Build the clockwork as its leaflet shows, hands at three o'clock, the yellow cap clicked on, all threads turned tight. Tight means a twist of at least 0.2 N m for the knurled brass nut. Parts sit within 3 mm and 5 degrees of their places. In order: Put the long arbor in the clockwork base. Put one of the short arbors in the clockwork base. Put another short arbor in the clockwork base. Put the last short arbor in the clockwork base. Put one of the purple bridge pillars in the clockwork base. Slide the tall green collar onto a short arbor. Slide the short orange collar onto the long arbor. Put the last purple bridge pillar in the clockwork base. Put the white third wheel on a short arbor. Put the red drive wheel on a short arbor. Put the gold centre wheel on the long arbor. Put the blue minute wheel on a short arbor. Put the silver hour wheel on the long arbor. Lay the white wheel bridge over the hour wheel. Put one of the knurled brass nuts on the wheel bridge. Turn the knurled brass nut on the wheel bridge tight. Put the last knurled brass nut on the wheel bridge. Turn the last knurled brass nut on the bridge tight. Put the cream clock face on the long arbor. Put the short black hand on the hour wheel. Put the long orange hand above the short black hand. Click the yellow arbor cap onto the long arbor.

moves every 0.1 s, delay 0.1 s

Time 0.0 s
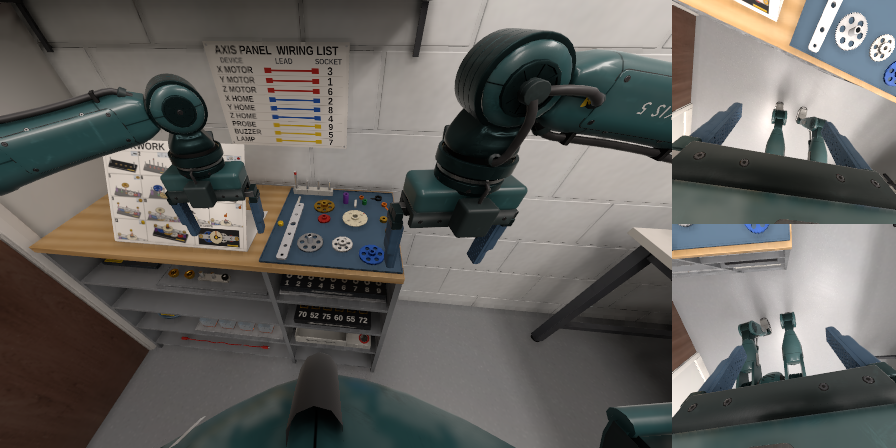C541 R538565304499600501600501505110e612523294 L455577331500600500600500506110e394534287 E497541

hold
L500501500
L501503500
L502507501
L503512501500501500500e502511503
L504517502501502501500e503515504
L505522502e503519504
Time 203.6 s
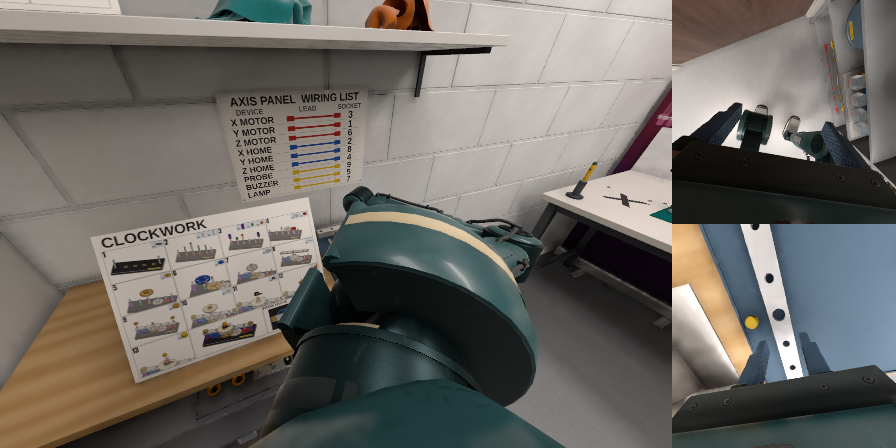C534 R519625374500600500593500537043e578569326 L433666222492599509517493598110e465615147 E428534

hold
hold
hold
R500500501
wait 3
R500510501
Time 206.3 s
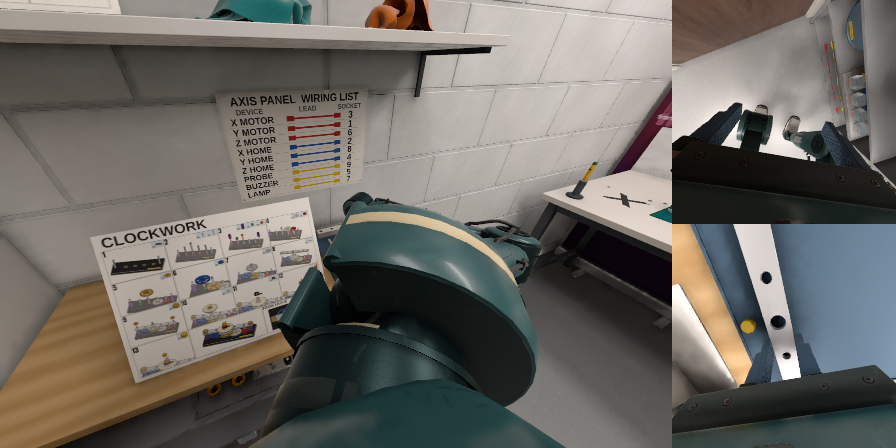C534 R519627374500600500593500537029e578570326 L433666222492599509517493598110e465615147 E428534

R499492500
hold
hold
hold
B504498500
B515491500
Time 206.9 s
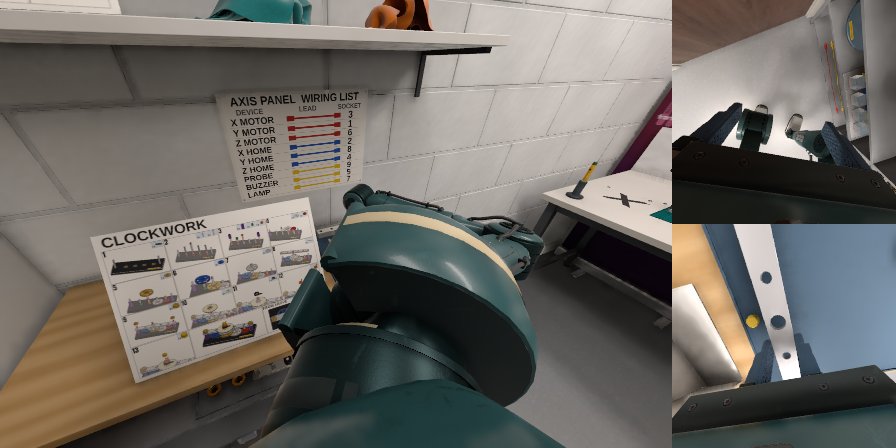C534 R519623374500600500593500537029e578568327 L433666222492599509517493598110e465615147 E428534

B528484500
B535479501
B531481501
B519488500
hold
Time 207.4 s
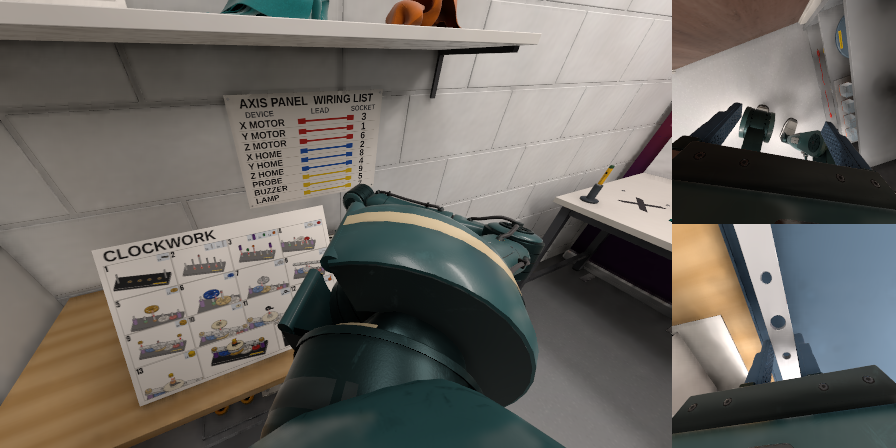C534 R519623374500600500593500537029e578568327 L433666222492599509517493598110e465615147 E428534

hold
R501499499
hold
hold
hold
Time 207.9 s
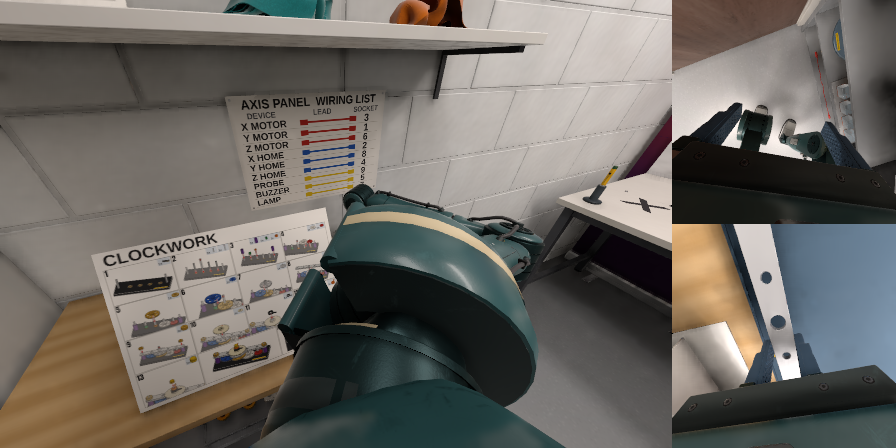C534 R519623374500600500593500537029e578568327 L433666222492599509517493598110e465615147 E428534

R499497504500495500500
R497495509500490500500
R496493513500486500500
R495491515500483500500
R494490517501481500500e491495513
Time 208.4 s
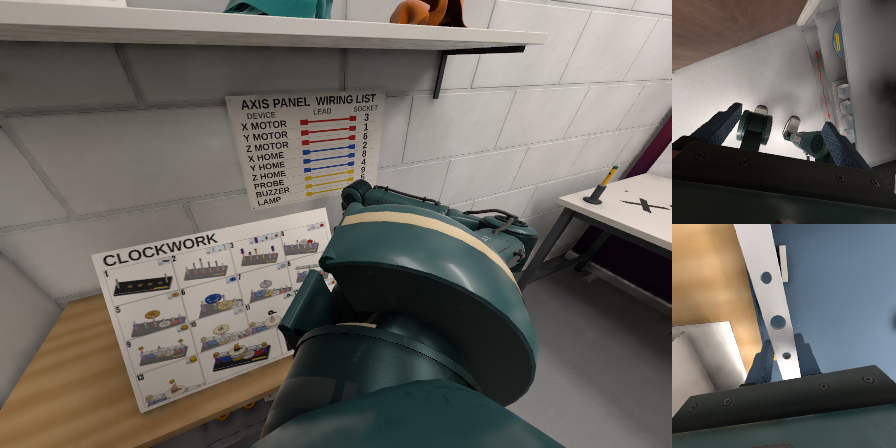C534 R518622377500600500588500548029e577567329 L433666222492599509517493598110e465615147 E428534

R493490517501481500500e490496513
R492490516500481500500e490495513
R491490516500480500500
R491490516500481500500
R490490515501481500500
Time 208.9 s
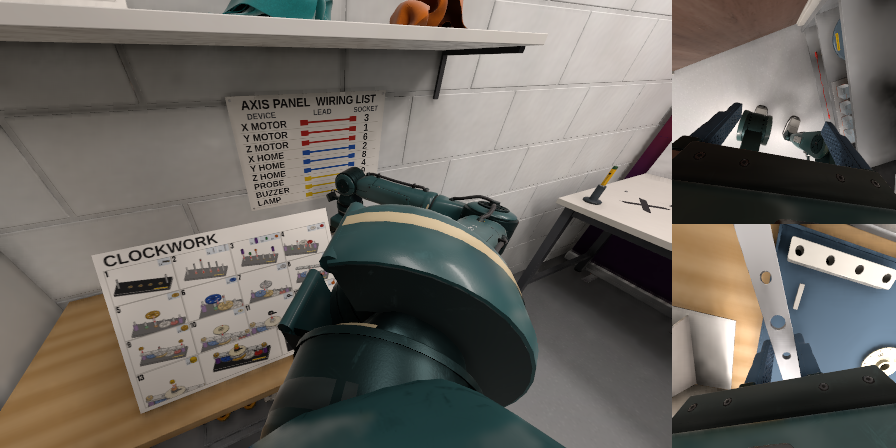C534 R514616386500600500563500578029e572564337 L433666222492599509517493598110e465615147 E428534

R489490514501481500500
R488490513500480500500
R486490512500480500500e486496513
R486491511500481500500
R485491510500481501500
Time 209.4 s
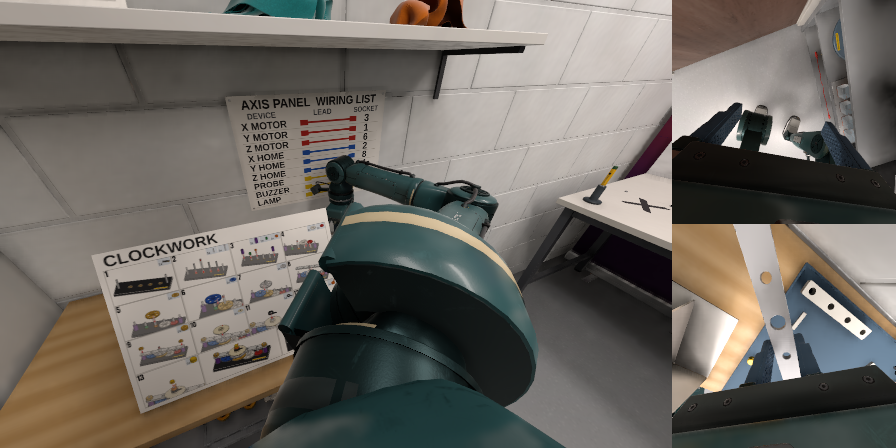C534 R507611393499600500532500595029e565559343 L433666222492599509517493598110e465615147 E428534

R484490508500481500500
R483490506501481500500
R483490505501481500500
R482490504500480500500
R482491502500481500500
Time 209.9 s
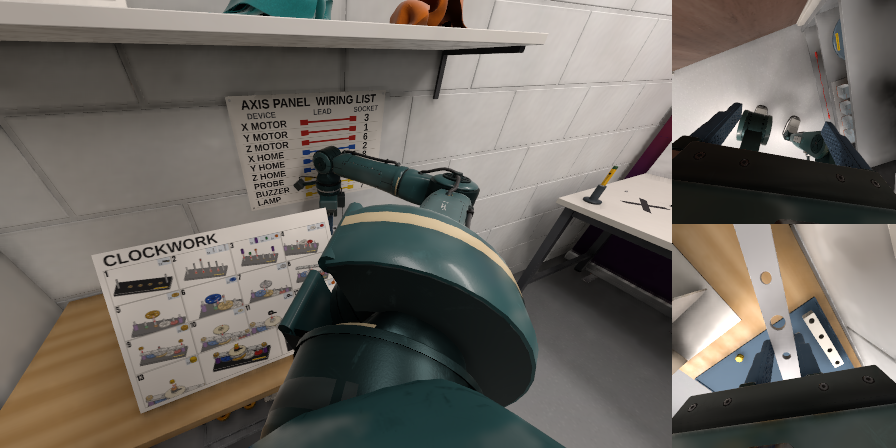C534 R499606397499600501498499600029e559555349 L433666222492599509517493598110e465615147 E428534

R481491501500481500500
R480490499500481501500
R473488496500485500500
R465486492500490500500
R456485487500495500500
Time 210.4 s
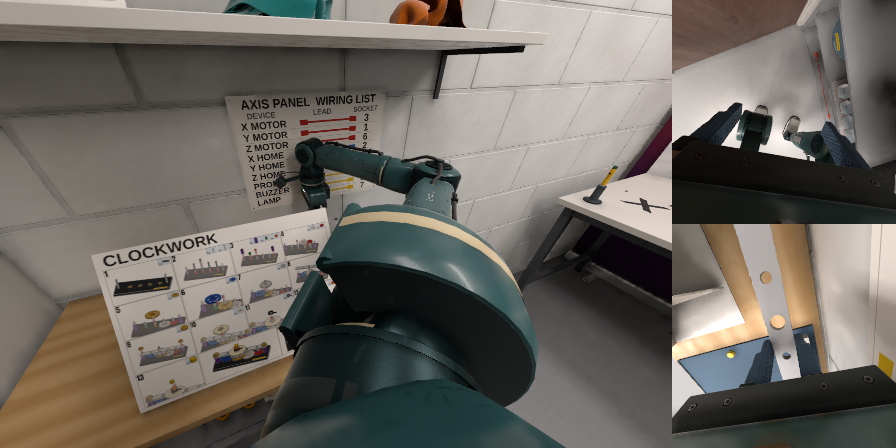C534 R487601396499600501467499594029e551551354 L433666222492599509517493598110e465615147 E428534

R451486483
R448491479
R446495478
R447499478
R447500478e456482505
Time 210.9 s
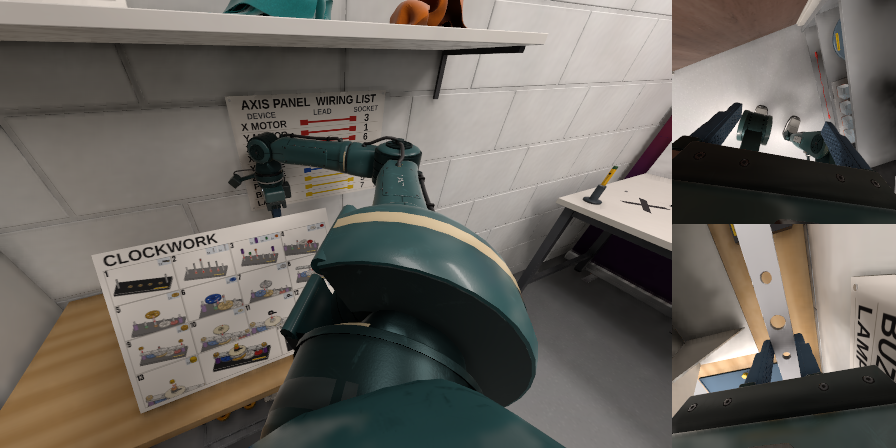C534 R461596387499600500464499593029e534543360 L433666222492599509517493598110e465615147 E428534

R447502479
R446501479
R447503478
R447502478
R447502478
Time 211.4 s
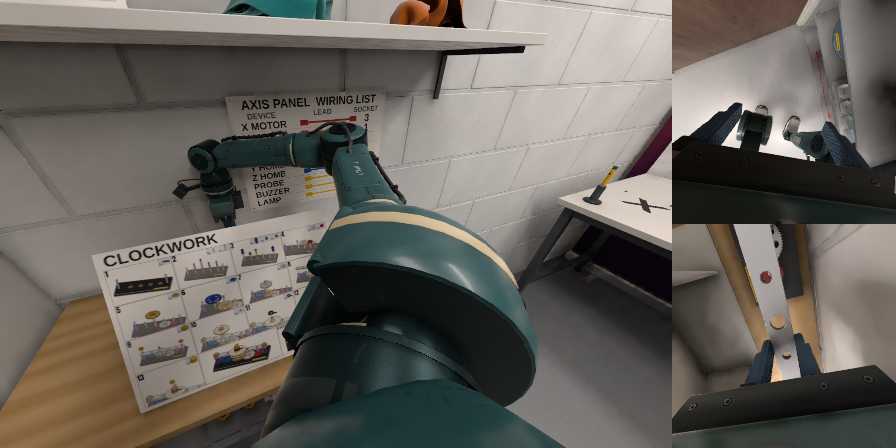C534 R436598376499600500464500593029e509536361 L433666222492599509517493598110e465615147 E428534

R447503479e448494485
R448505479
R449506479
R457512482
R467517486
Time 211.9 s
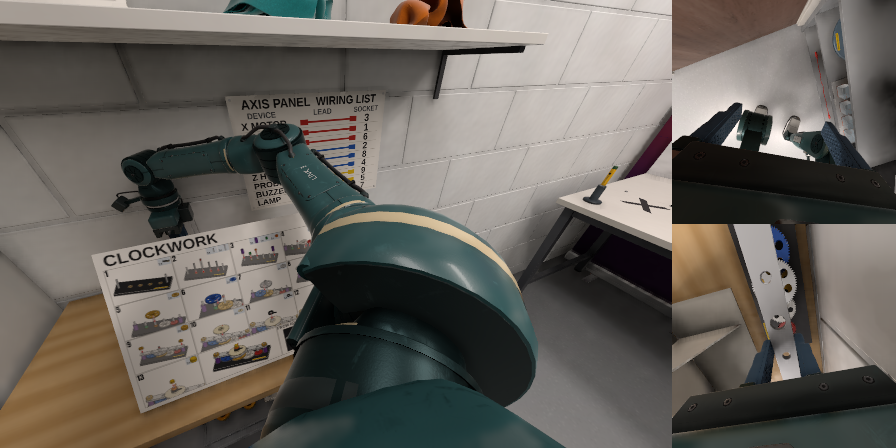C534 R406600364499600500464500593029e482535353 L433666222492599509517493598110e465615147 E428534

R482518493
R494514498
R501508501
hold
hold
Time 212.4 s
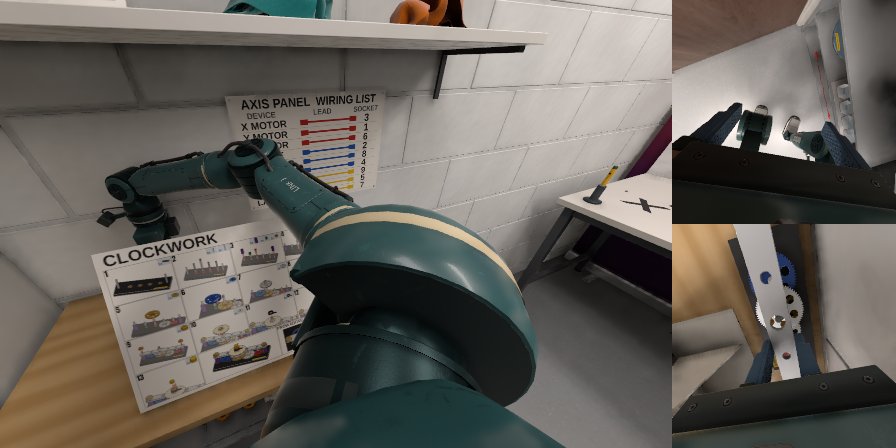C534 R399607361499600500464500593029e473540347 L433666222492599509517493598110e465615147 E428534

hold
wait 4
R500510500
R500519500500499500500
R500520500
R500512500
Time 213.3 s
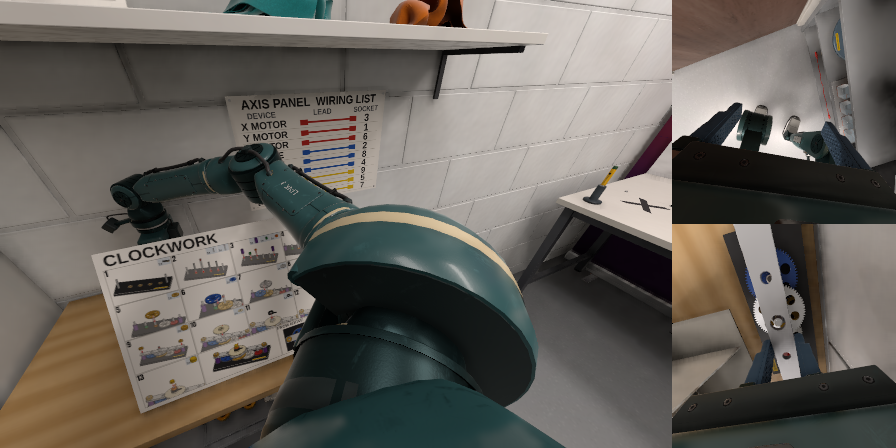C534 R400612361499600500463500593029e472542347 L433666222492599509517493598110e465615147 E428534

R500510500
R500511500e497502498 Le500500499
R500511500
R500508500
R500506500
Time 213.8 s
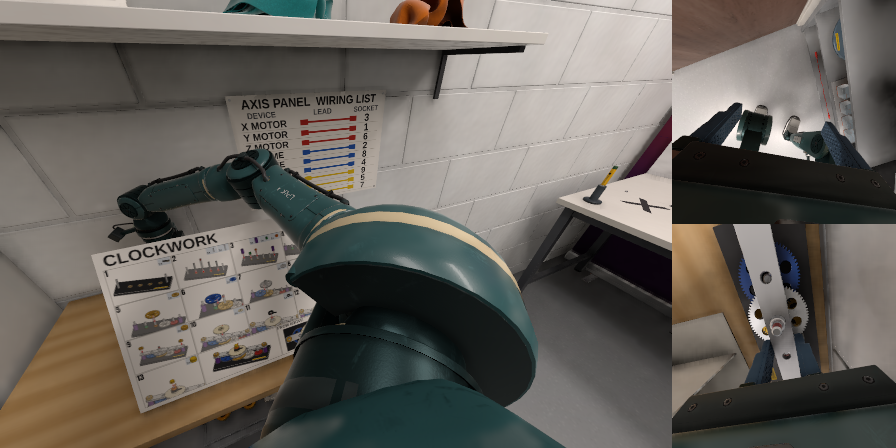C534 R399618361499600500463500593029e471544347 L433666222492599509517493598110e465615147 E428534

R500505500
hold
hold
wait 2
R500501500500500500510
hold
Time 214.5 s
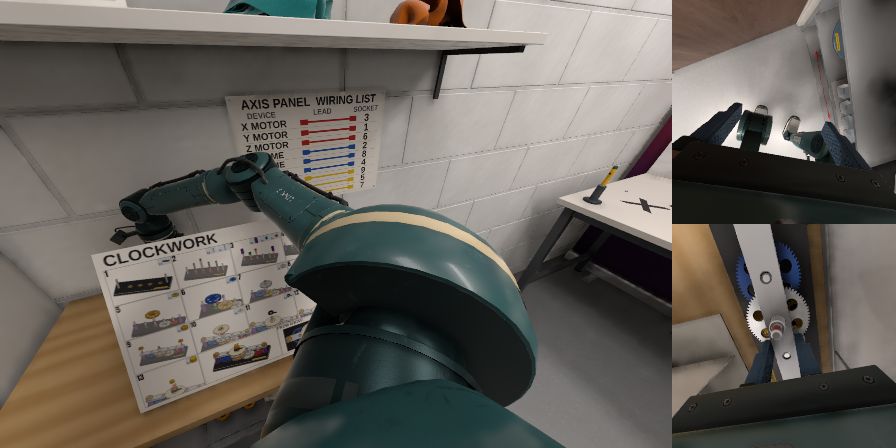C534 R399620362499600500463500593029e471545346 L433666222492599509517493598110e465615147 E428534

hold
hold
R500493500
R500482500
R500471500
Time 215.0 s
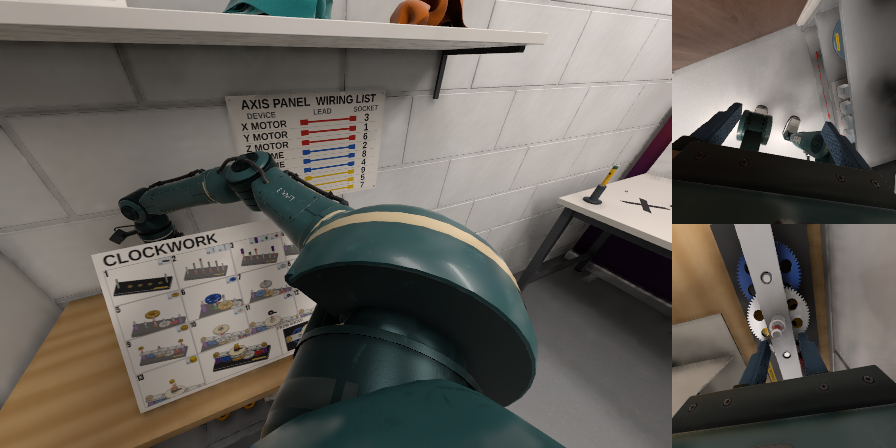C534 R399618361499600500463500593039e471545346 L433666222492599509517493598110e465615147 E428534

R500464500
R507465503
R521470509
R537479515e538483520
R547485520
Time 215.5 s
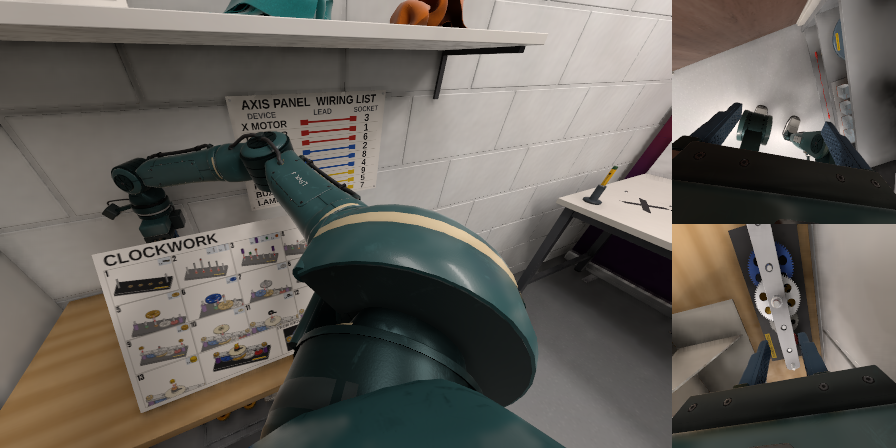C534 R405602364499600500463499593039e477537350 L433666222492599509517493598110e465615147 E428534

R552491521
R553495522
R554496522
R553496521
R554496521
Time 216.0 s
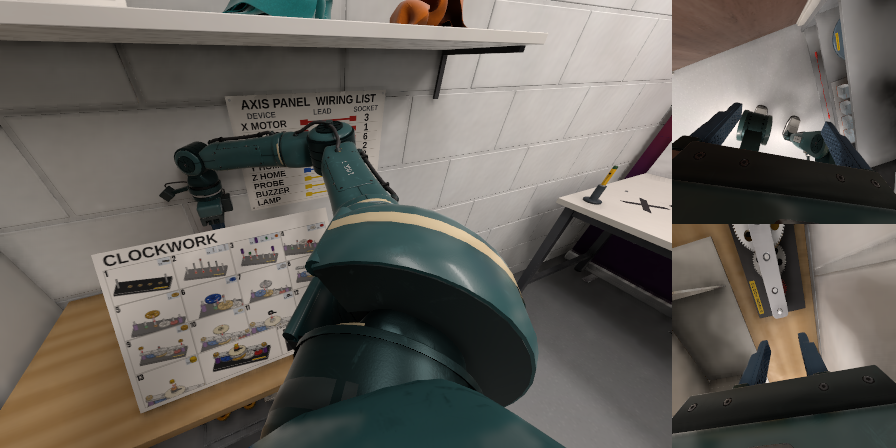C534 R432598375499600500463499593039e504535360 L433666222492599509517493598110e465615147 E428534

R553496522
R554496522
R554497522
R554499521
R554500521
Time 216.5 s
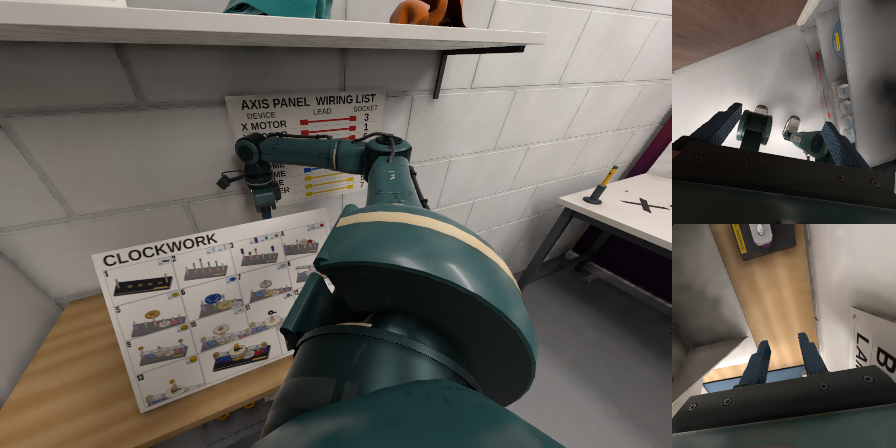C534 R460596386498600501463499593039e530542361 L433666222492599509517493598110e465615147 E428534

R554502520
R555505519e536521486
R555508517
R555510515
R555510513
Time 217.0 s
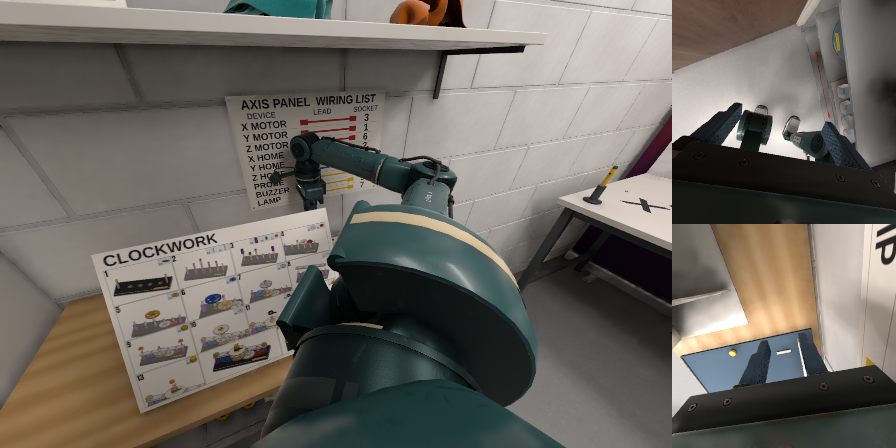C534 R489598396498600500463499593039e550552354 L433666222492599509517493598110e465615147 E428534

R556511512
R555511511e526515480
R556512510e524514480
R556512508e522511480
R557512507e520508481
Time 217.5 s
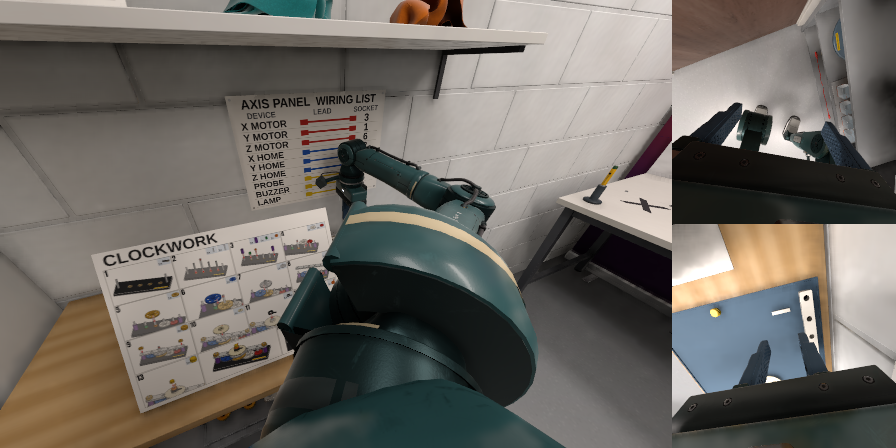C534 R515604401498600500463499593039e564559344 L433666222492599509517493598110e465615147 E428534

R557512506e518506482
R556512506e516504483
R556512505e514504484
R556512505
R556512505
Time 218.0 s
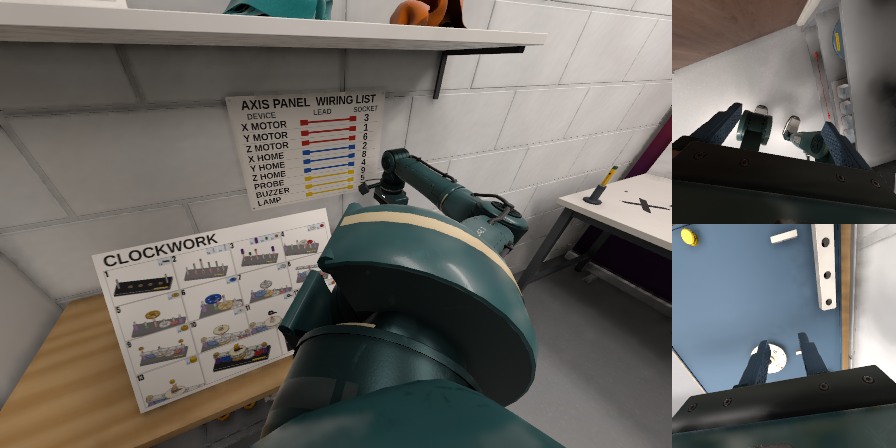C534 R547611405499600500463499593039e574563335 L433666222492599509517493598110e465615147 E428534

R557512506
R557512506
R556513505
R553515505
R547516505
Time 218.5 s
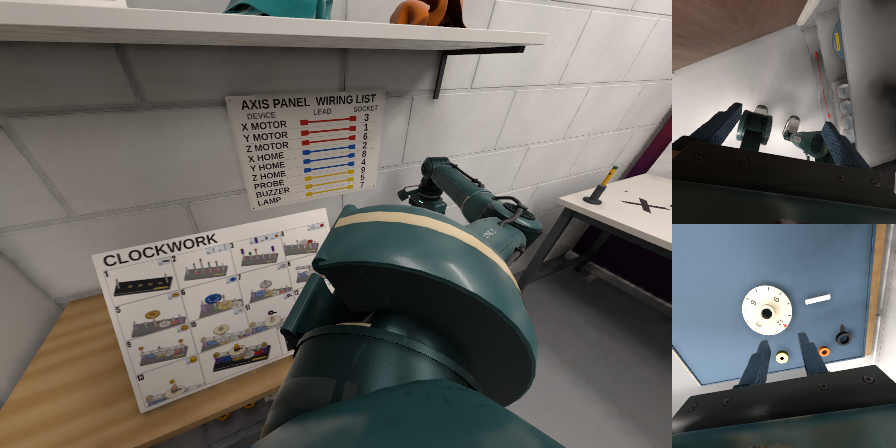C534 R574617407498600501463499593039e577562332 L433666222492599509517493598110e465615147 E428534

R535517504
R522516503
R510512502
R504506501
hold
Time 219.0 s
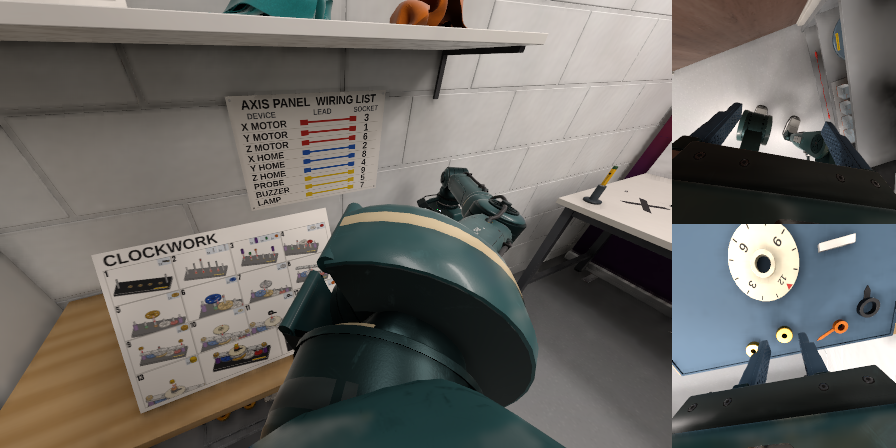C534 R590625409498600501463499593039e573562335 L433666222492599509517493598110e465615147 E428534

hold
hold
R500507500
R500514501
R499518501
R499516501
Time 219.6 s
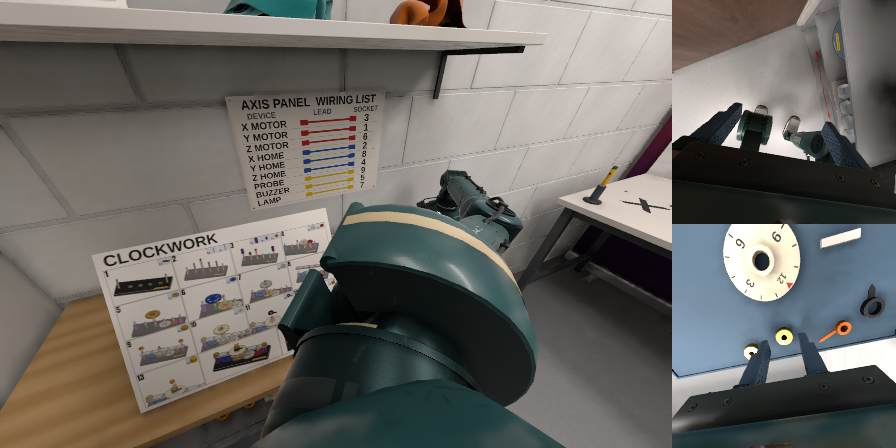C534 R591627409499600501463499593039e572564336 L433666222492599509517493598110e465615147 E428534

R500510500
R500504500
hold
R500500500500500500461
hold
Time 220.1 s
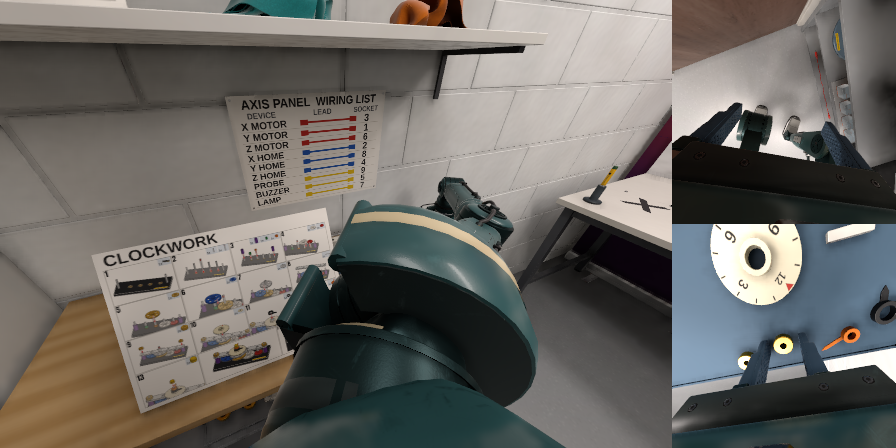C534 R590633409499600501463499593039e570565337 L433666222492599509517493598110e465615147 E428534

hold
hold
hold
hold
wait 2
R500492500
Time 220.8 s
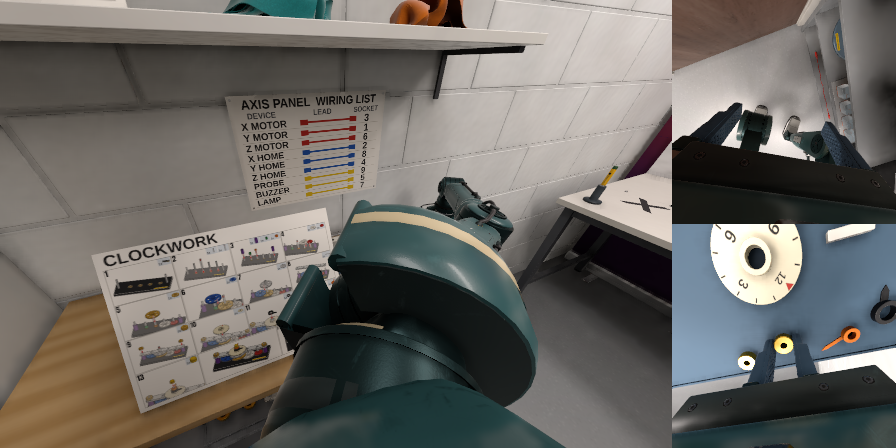C534 R590633409499600501464499593024e570565337 L433666222492599509517493598110e465615147 E428534

R498484500
R492476499
R482474497
R467477496
R454483495
